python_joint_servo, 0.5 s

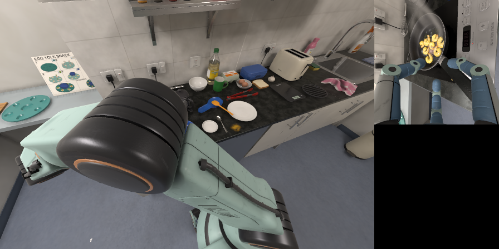R joints -60 34 91 -56 71 -54, 420 366 175, 60 -43 -67, -53 42 -74, 49, tips 0 -33 146, 28 16 146, -29 16 146. Torso joints 310. Base. Head -20 52. Camera 40 184 646, 58 -21 -78, -34 -94 0
arm.servo_j([-1.051, 0.593, 1.589, -0.979, 1.245, -0.941])
arm.gripper.move(0.049)
arm.move_thumb(0.000, -0.033, 0.146)
arm.move_index(0.028, 0.016, 0.146)
arm.move_middle(-0.029, 0.016, 0.146)
torso.move(0.310)
base.move(0.000, 0.000, 0.000)
head.move(-0.351, 0.901)

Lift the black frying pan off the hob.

arm.servo_j([-1.057, 0.606, 1.592, -1.013, 1.234, -0.954])
arm.move_middle(-0.028, 0.017, 0.147)
